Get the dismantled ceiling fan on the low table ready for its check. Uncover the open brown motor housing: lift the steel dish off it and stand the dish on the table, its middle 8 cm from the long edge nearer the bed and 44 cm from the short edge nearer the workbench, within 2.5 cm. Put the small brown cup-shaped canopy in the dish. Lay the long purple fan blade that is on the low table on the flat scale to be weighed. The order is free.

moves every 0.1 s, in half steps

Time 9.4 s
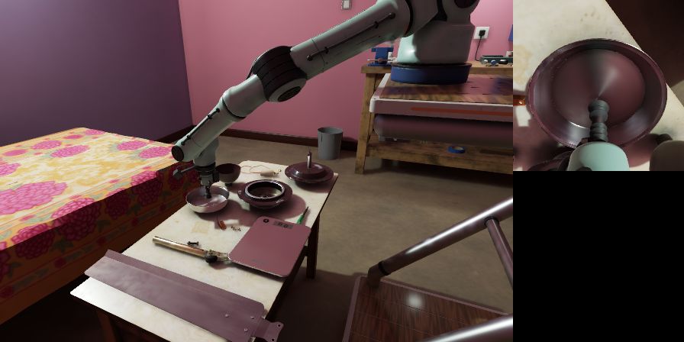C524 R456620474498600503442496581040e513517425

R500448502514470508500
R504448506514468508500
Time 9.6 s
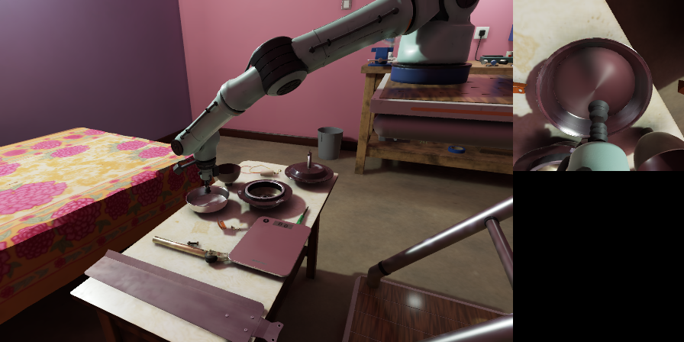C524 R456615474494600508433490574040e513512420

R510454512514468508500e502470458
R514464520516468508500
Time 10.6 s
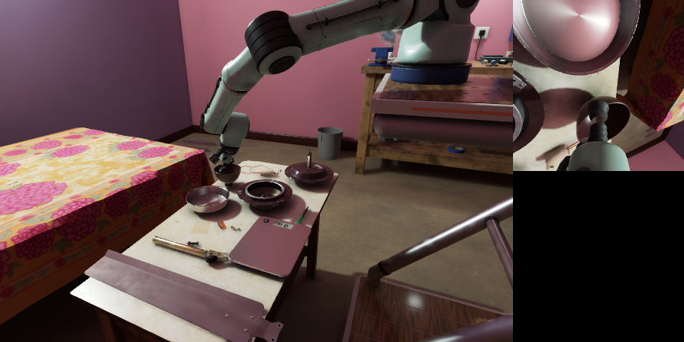C524 R468607496468592524408464515040e510501418

R530494550514468508500e500518516
R528494550514468508500e506532512
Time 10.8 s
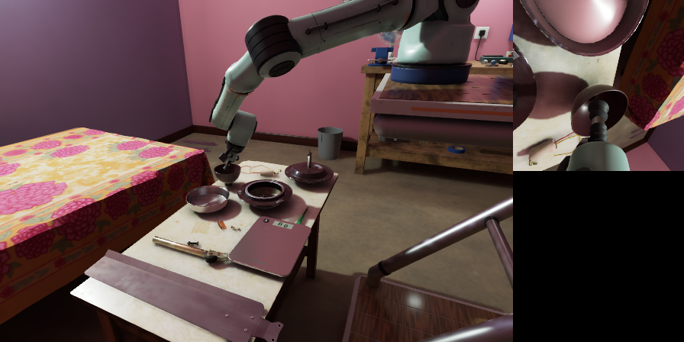C524 R471606501462589525408461502040e510503420

R526494546514468508500e508536510
R524494540514470508500e504528516
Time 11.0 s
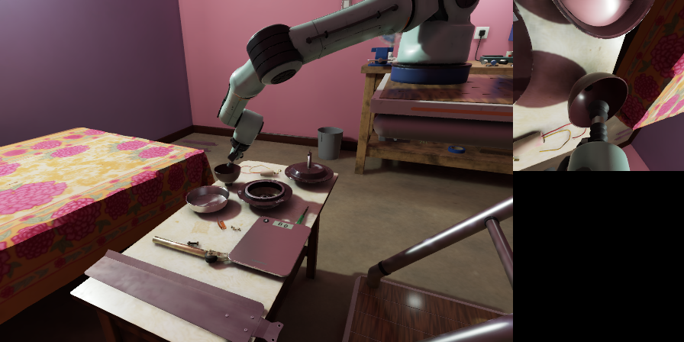C524 R474606506457587525410458489040e510507421

R520494532510478506500e500514520
R514496522506484504500e498506518
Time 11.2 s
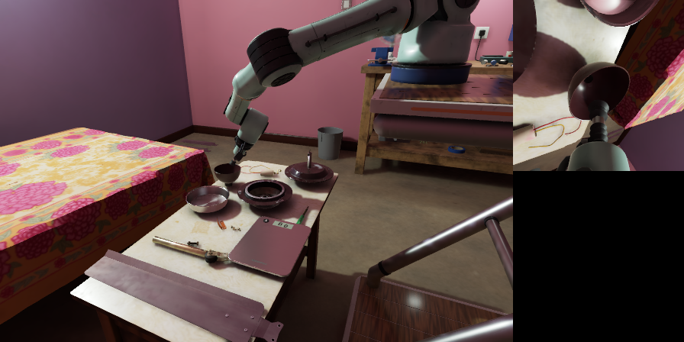C524 R475605509453585525412457481040e510508423

R506496510
hold
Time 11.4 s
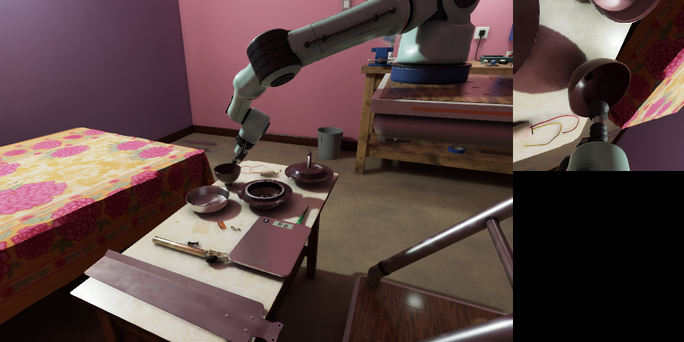C524 R476605510452585524412457479040e510508424

hold
R502498500
R500500500500500500460
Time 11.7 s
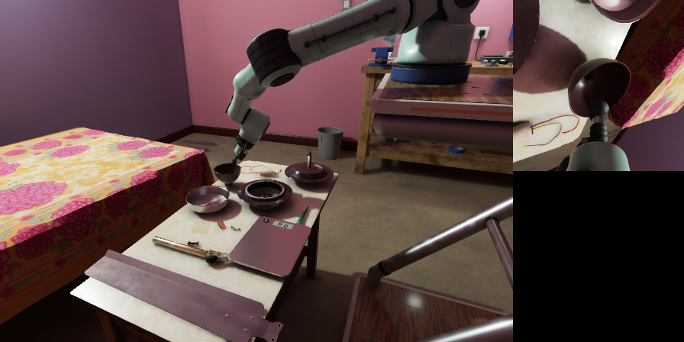C524 R476605510452585524412457479040e510508425

R496510504e496494518
R488522506e492492536
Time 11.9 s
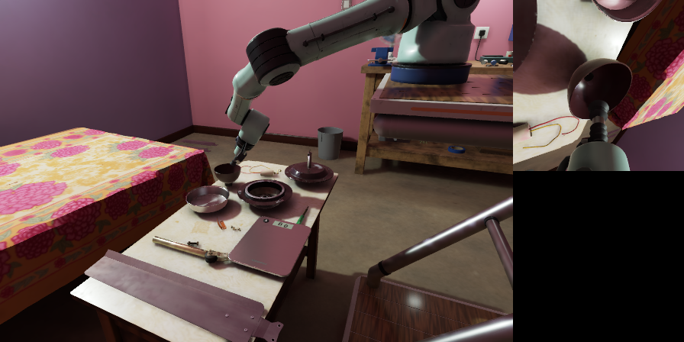C524 R475607511452585524412457479000e510508426

R478538510e494500548
R470552514e496508562
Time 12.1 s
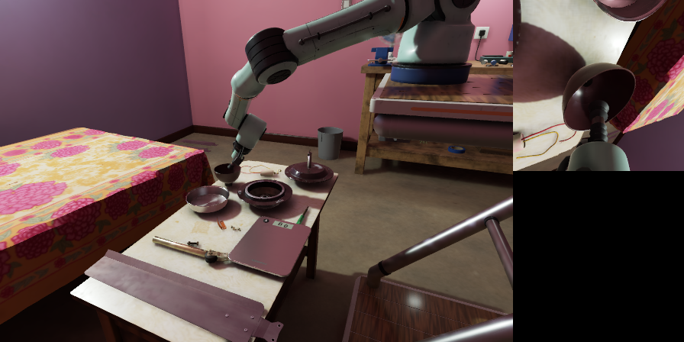C524 R472612512452585524412457479000e509508431

R470554516e500518562
R472548514e504518556
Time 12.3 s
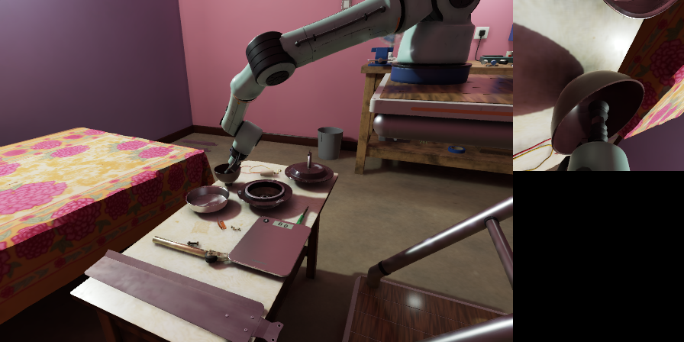C524 R468619514452585524412457479000e509510438

R480536510e502512548
R488522508e502506536
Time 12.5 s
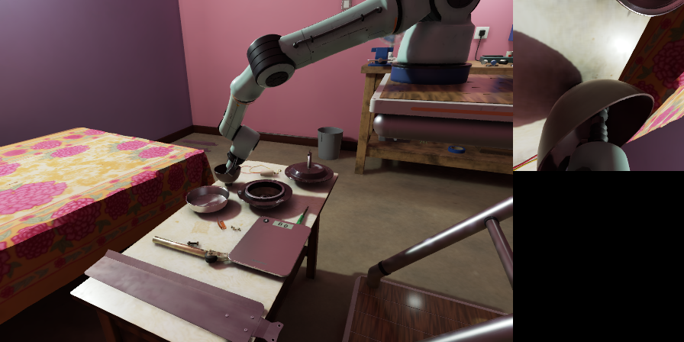C524 R466622515452585524412457479000e509511444

R492514504e502506524
R494512502
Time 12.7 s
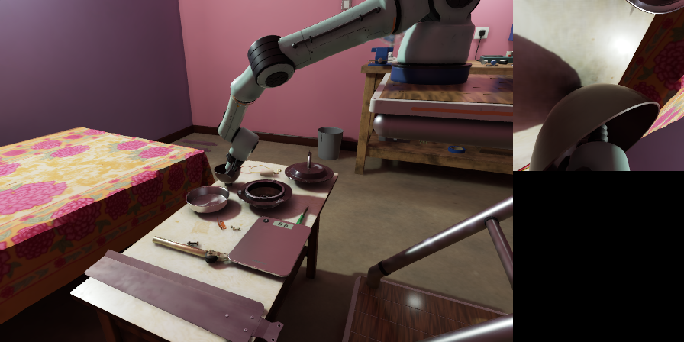C524 R465624515452585524412457479000e510512446

R496506502
R500498502
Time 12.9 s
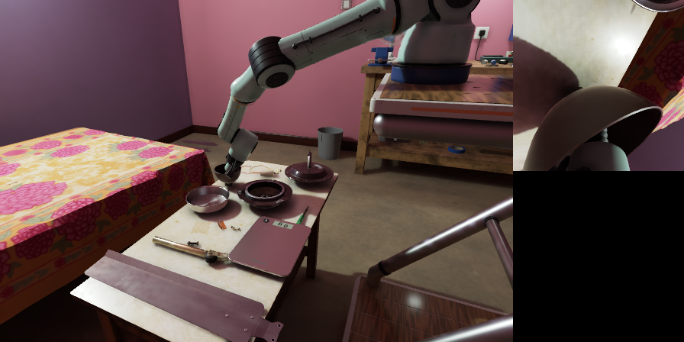C524 R465624516453585524412457479000e510512447

R500484500
R500468500
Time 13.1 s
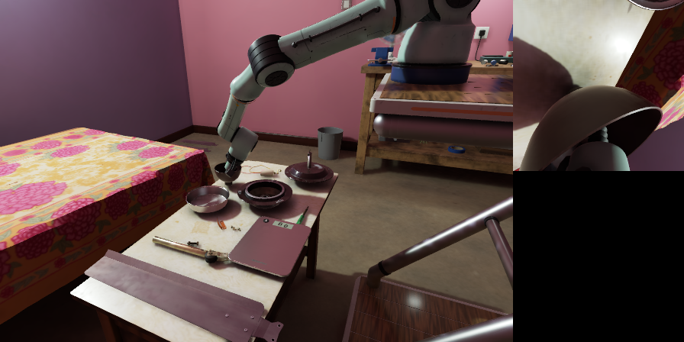C524 R465623516453585524412457479000e510511447

R500448500
R502438500
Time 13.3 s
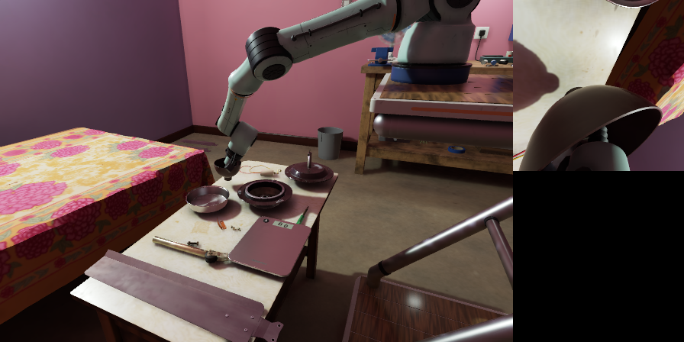C524 R465616516452584524412457479000e508507446

R502446500
R500460498
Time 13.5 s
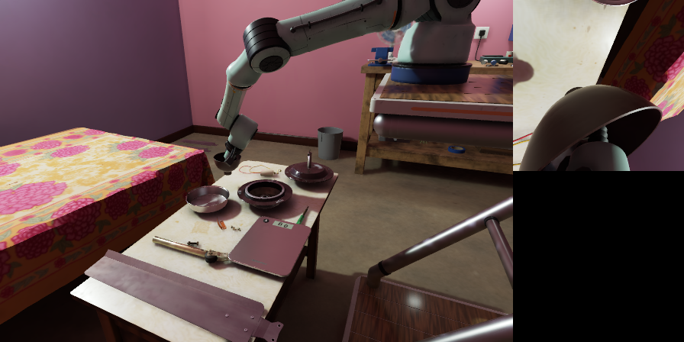C524 R465611516452585524412457479000e507502444

R500478500
hold
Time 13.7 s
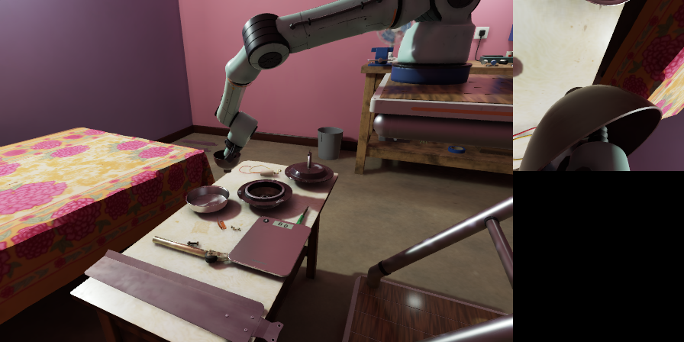C524 R465610516452585524412457479000e506500443

hold
hold
R494494482
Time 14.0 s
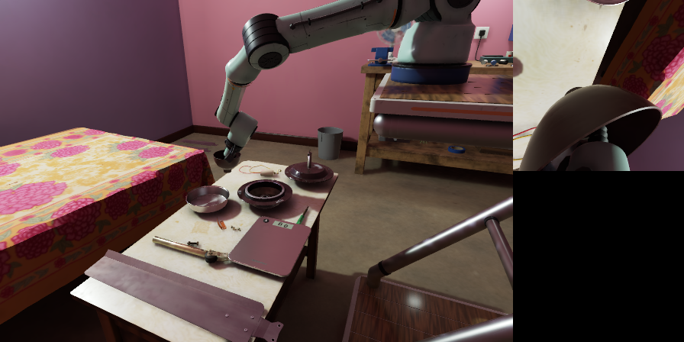C524 R465610516452585524412457479000e506500443

R486490462e498492466
R478488438e498486450
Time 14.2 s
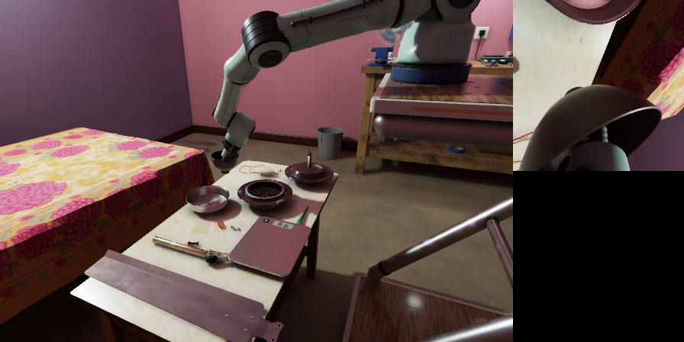C524 R463609512452585524412457479000e506499440

R473490418e500480444
R469494404500500498500e502478442
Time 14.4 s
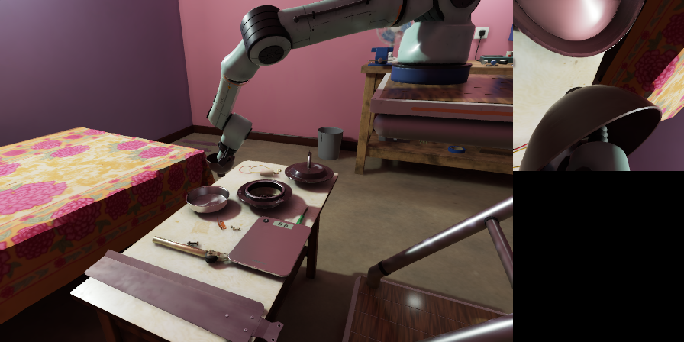C524 R459608500453585524412457479000e506497434

R465498400e502480446
R465502400498500498500e504482454
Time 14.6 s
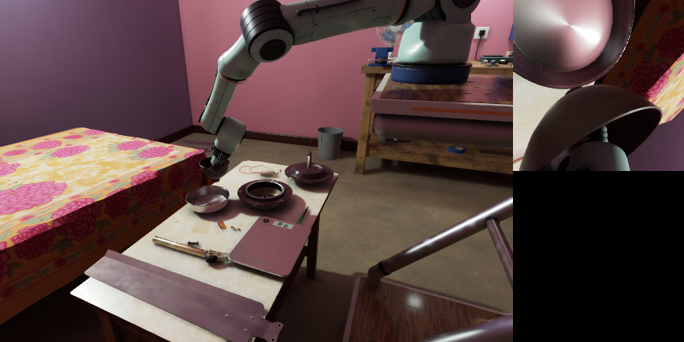C524 R455608490453585524412458479000e506495428

R467506406
R475524430
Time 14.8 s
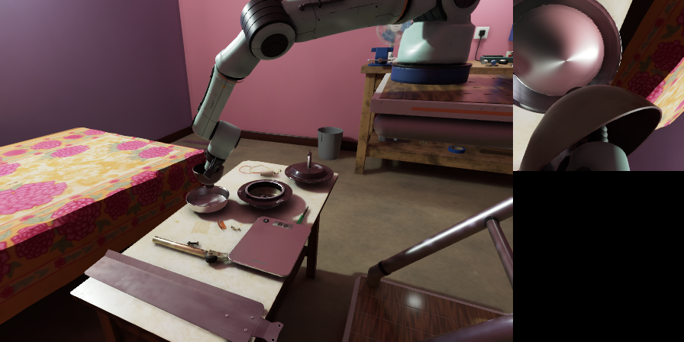C524 R451609480454586523412458479000e507493424

R486542458
R496544482
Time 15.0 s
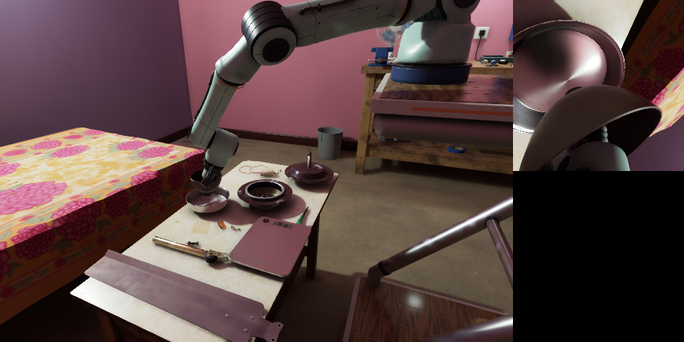C524 R450615476454586523412458479000e507496424

R500534494500500500500
R500526500
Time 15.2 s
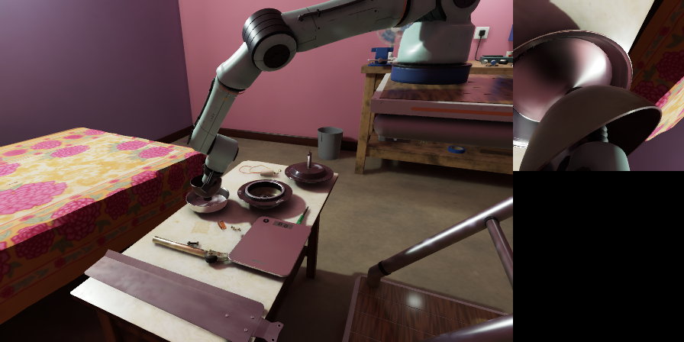C524 R450618476454586523412458479000e508499425

R500518500
R502510500
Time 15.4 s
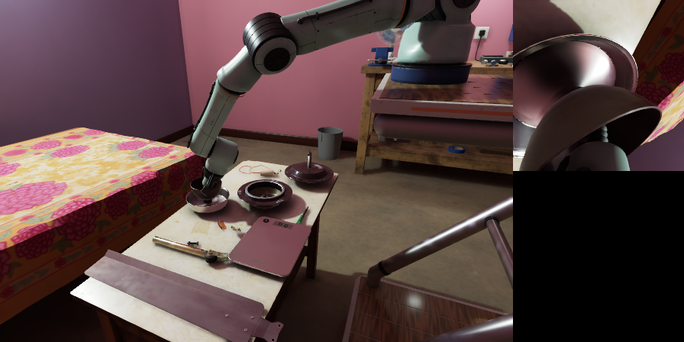C524 R450620476454586523412458479000e508501427

hold
hold
R500496500
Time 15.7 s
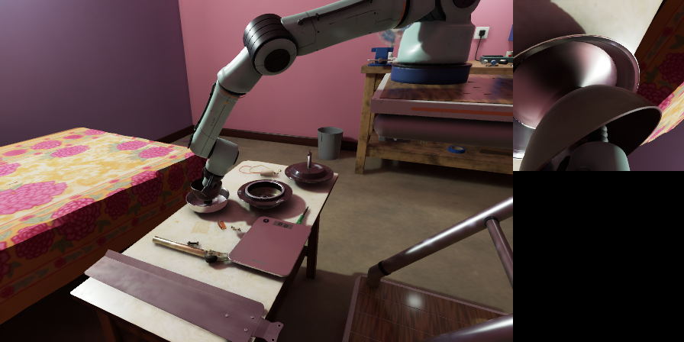C524 R450621476454586523412458479000e508502427

R500496500500500500530
hold
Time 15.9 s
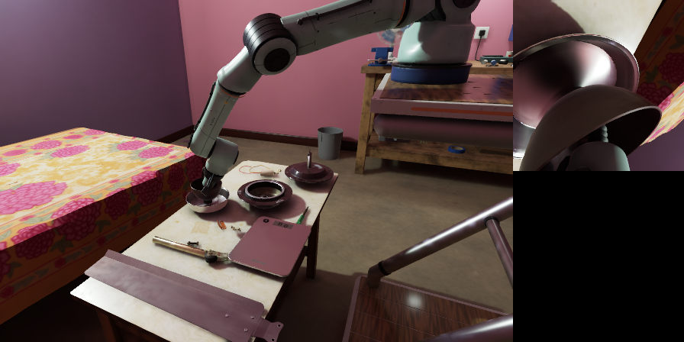C524 R450621476454586523412458479000e508501427

hold
hold
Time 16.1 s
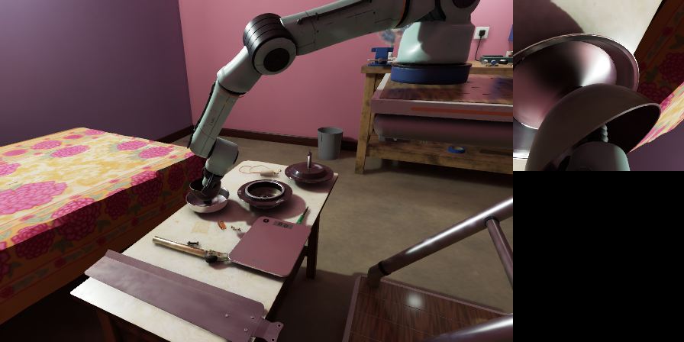C524 R450621476454586523412458479040e508501427

hold
R502498500
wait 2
R502496500
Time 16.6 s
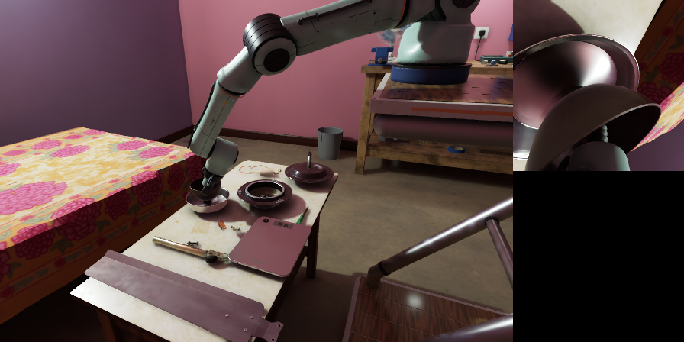C524 R450621476454586523412458479040e508501427

R508486496
R514472494
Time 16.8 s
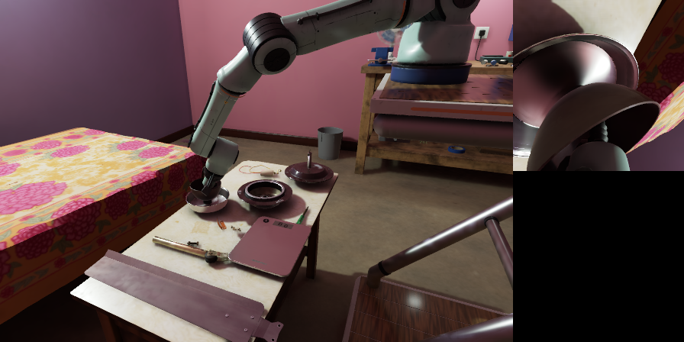C524 R451620476454586523412458479040e508501425

R524456490
R532440484
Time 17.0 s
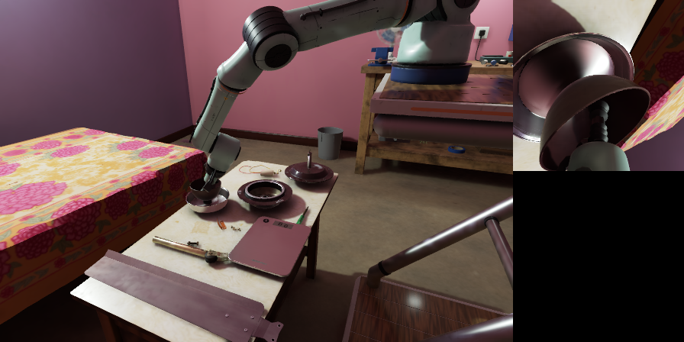C524 R453615475454586523412458479040e508497420

R540424478496500500500
R546416472492498500500
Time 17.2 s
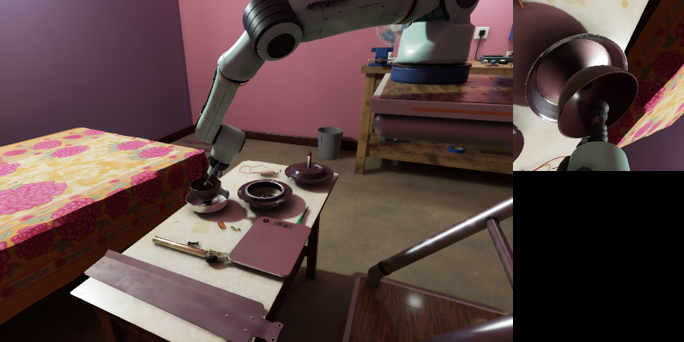C524 R457607472454586522412458479040e509491413

R536432448490496500500
R523458420486496500500
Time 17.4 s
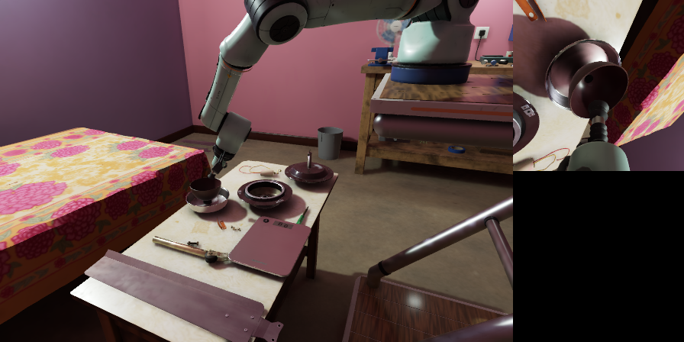C524 R461601469453586520412457480040e511484407

R511480402486496502500
R503494394486496502500e520478454
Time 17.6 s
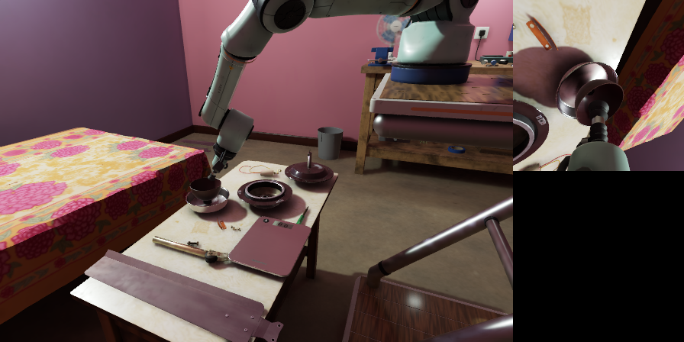C524 R462597457452587513413455481040e512480402

R501502392486496500500e520484458
R501506392486498500500
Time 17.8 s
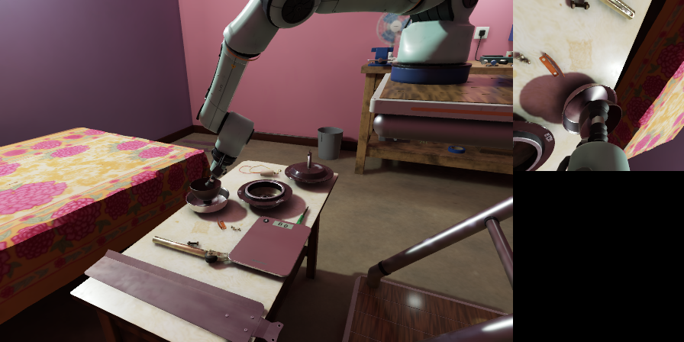C524 R462598445452588508413454482040e515478397

R499510394486498502500
R499514394486496502500
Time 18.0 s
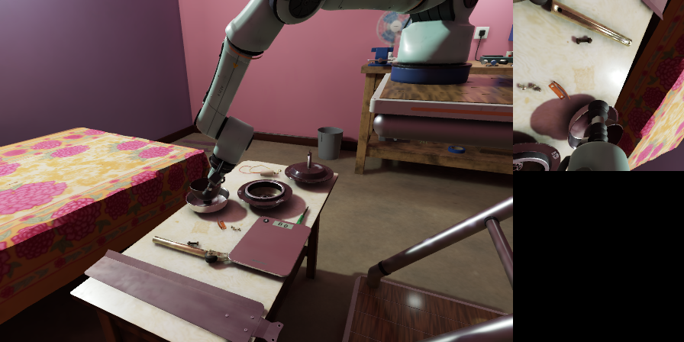C524 R462598436452588504413453484040e517477393

R501518394486496500500
R501520396486496500500
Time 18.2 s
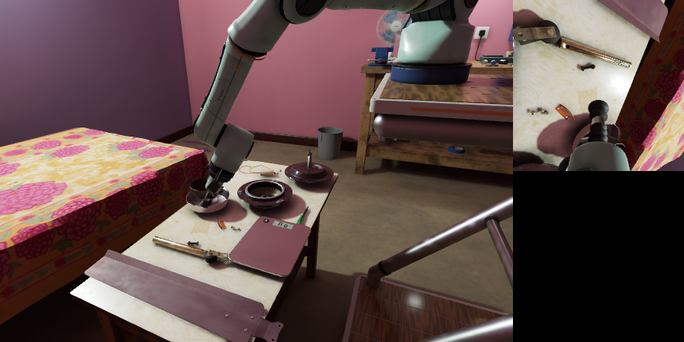C524 R462600424451587499414452485040e518477391

R501520396486496502500
R501520394486496502500
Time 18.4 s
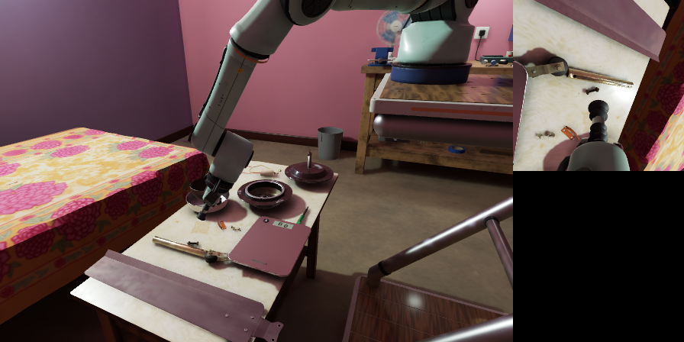C524 R462604410451587492414451486040e520478388

R501520396486496502500
R499518398486496502500
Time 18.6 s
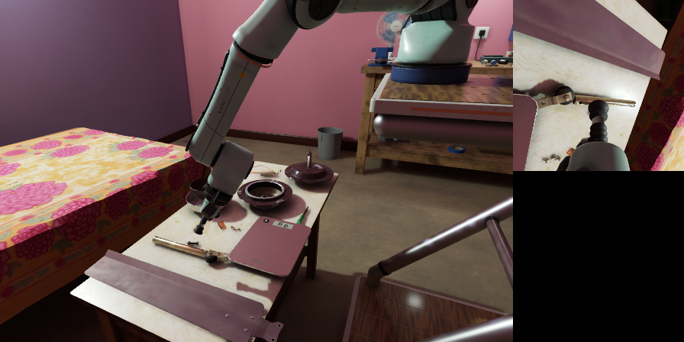C524 R461606398451586487415450488040e521480386

R499518402488496502500
R501518410488498502500
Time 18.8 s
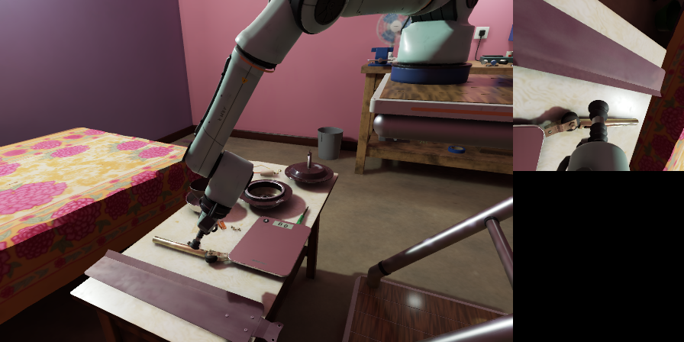C524 R461608387451585482415448489040e522482384

R503512430490498500500
R500506454494498500500
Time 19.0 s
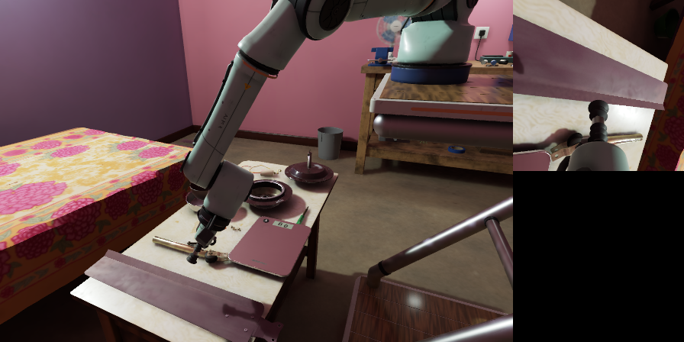C524 R461610379451584479415448490040e523484383

R500502480
R502498494
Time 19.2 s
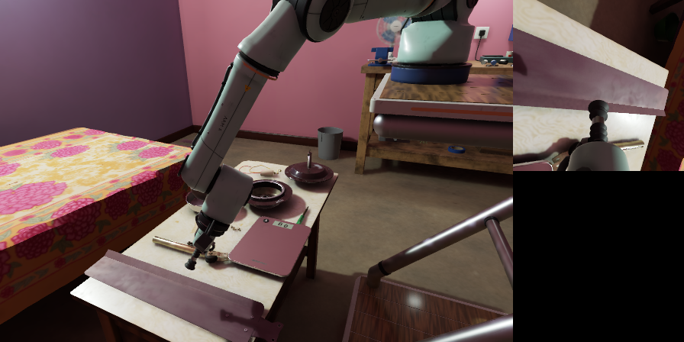C524 R461611376451584478415448491040e523485383

hold
hold
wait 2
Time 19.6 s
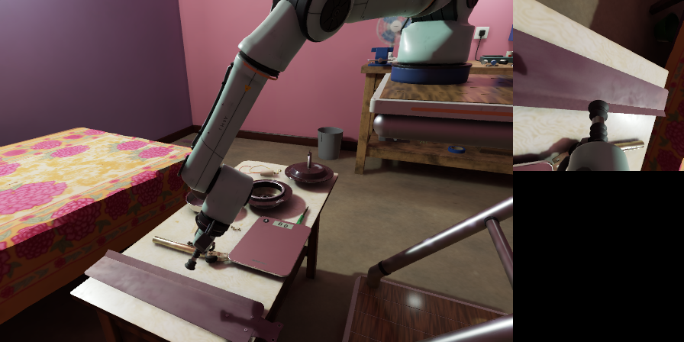C524 R461611376451584478415448491040e523485383

hold
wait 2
R506504500502500494460
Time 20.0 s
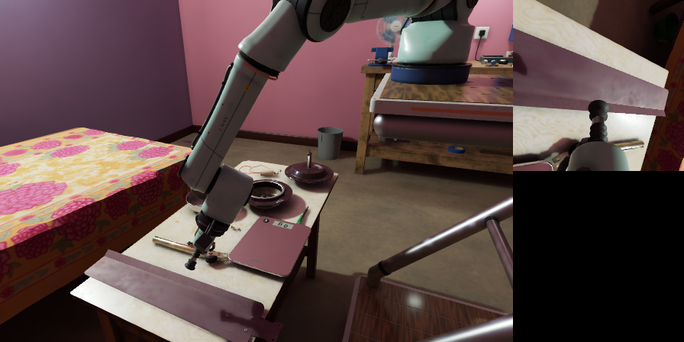C524 R461611376451585478415449490040e523485383

R506512502504500488500
R514526504506500484500e439502602
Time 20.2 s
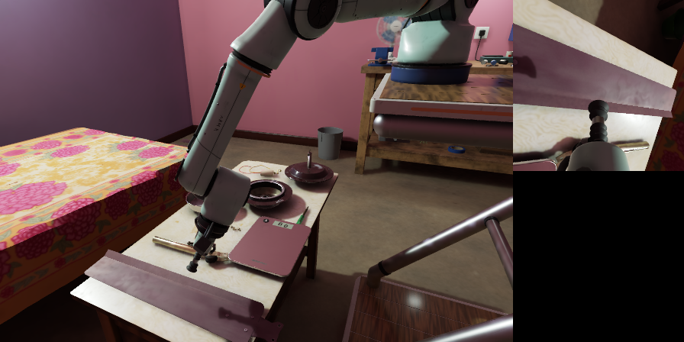C524 R462613376456587480412453489000e520484388

R504514498506498486500e427508647
R486496494506498492500e439520654
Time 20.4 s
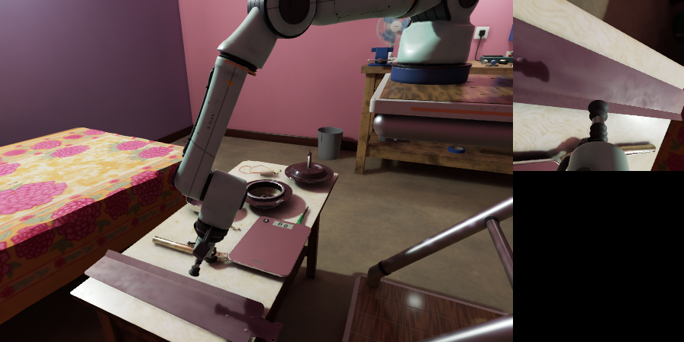C524 R462615376460590482410458488000e512485403

R484494496506500492500e459536636
R488502498506502486500e477556616
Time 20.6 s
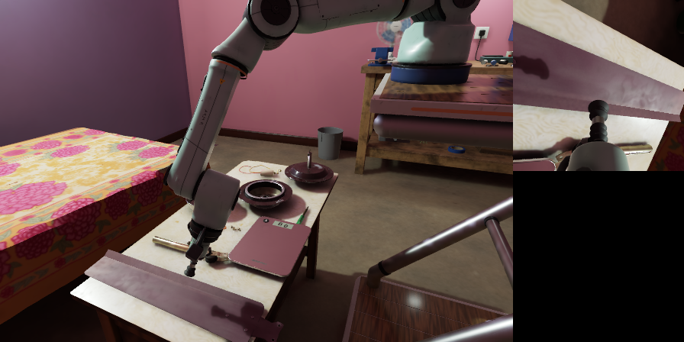C524 R460615375463592485409461487000e508489418

R490512496510500476500e493576592
R492520496512500470500
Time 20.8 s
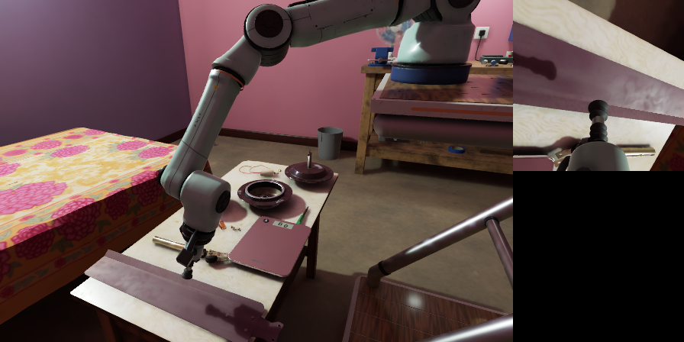C524 R458617375473596489405472486000e507497428

R494524494512500466500
R494524494514498468500
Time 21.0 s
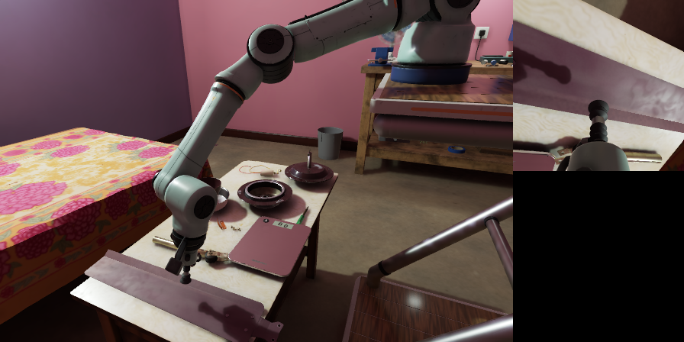C524 R457620374486599494402485485000e509506430

R494526496514498470500
R498526496510500476500
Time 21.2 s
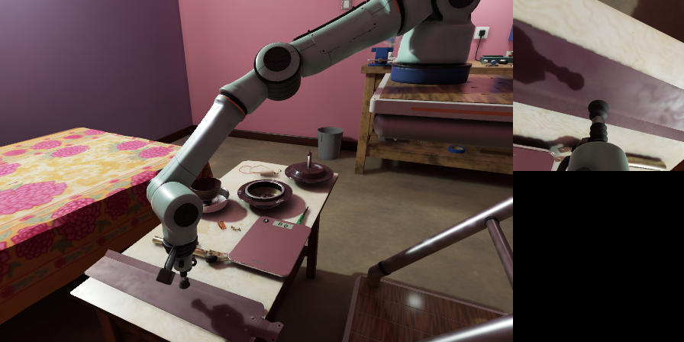C524 R457623374497600499401497484000e513516425

R500530498504500488500
R500532498
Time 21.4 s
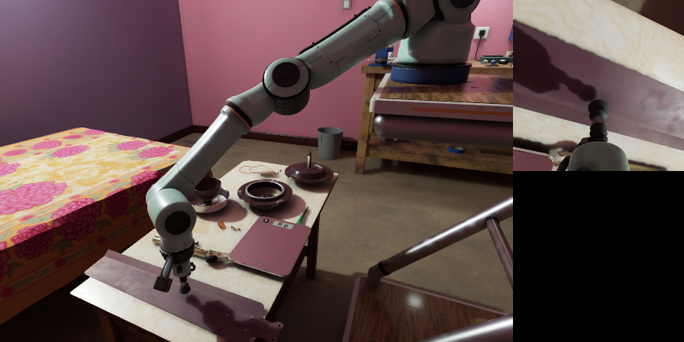C524 R457625374500600499401500484000e517523421

R500528500
R500518500
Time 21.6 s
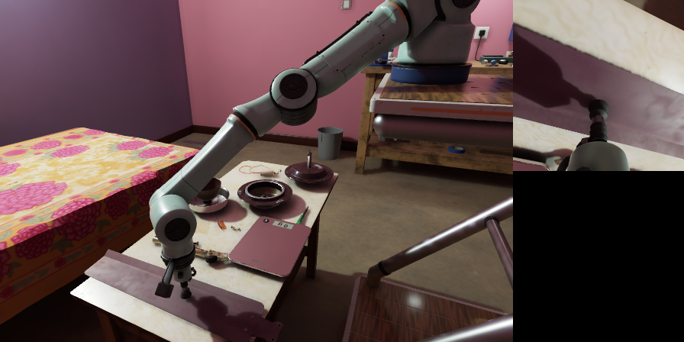C524 R457629374500600500401500484000e521529417

hold
hold
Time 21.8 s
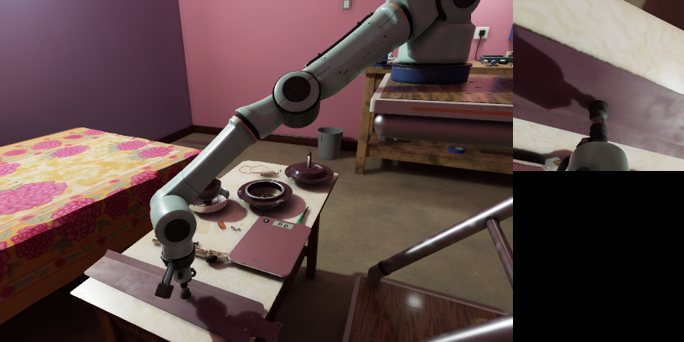C524 R456629374500600500401500484000e522530416

hold
R502498500
R502486500
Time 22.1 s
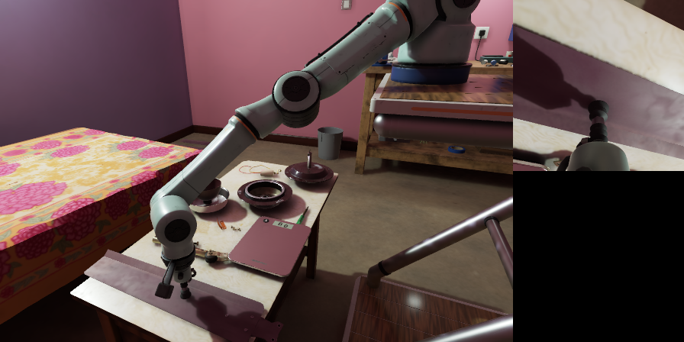C524 R457629374500600500401500484000e522530417

R500468498
R498448498
